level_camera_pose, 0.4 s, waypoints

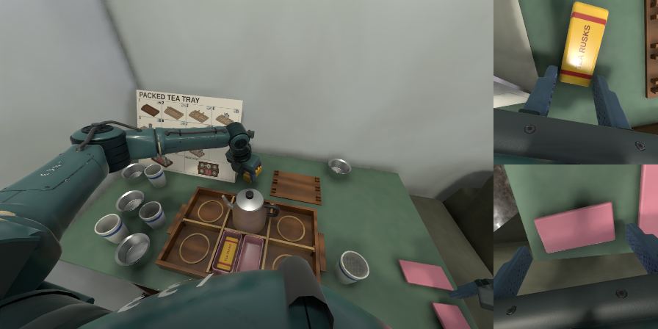R 449 469 28, 0 100 0, 11 0 99, 109. L 2 490 462, 15 97 20, 81 0 -58, 42. Base. Camera 527, 0 69 73, 100 0 0
R612617257500600500511500599109 L500623366515597520581500442042 B500500500

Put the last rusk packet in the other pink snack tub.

L500619365515597520581500442033
